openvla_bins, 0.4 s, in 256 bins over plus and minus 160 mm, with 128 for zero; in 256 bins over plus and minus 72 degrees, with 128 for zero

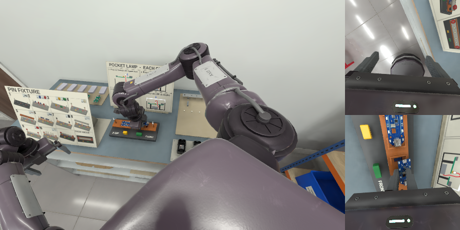R -172 48 745, 3 36 93, 11 -93 36, 15. L -515 201 570, 0 62 79, 65 -60 47, 110. Base. Head -49 52. Camera 681, 0 -62 -79

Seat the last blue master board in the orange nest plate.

124 133 125 122 127 128 0 128 128 128 128 128 128 255 128 128 128 128 128
